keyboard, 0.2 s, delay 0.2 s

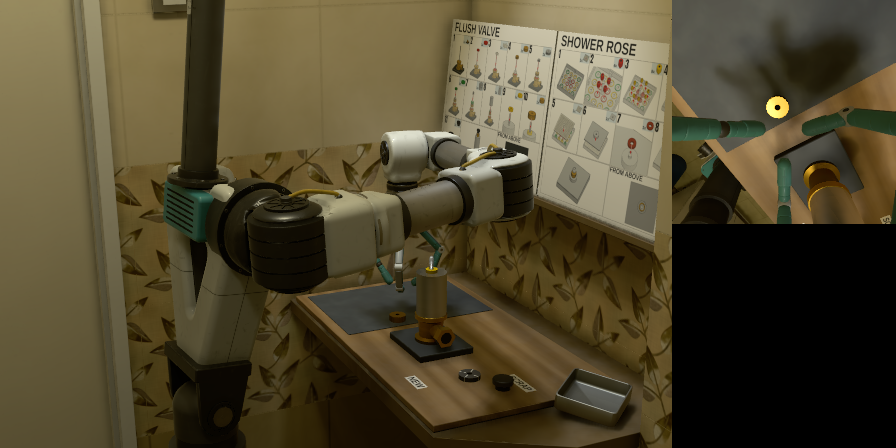R 117 656 1763, 0 100 -1, 79 0 -62, 42, tips 0 -28 167, 24 13 168, -23 14 167. Camera 727, -1 27 96, 100 2 0

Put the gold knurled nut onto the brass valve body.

> f7 w1
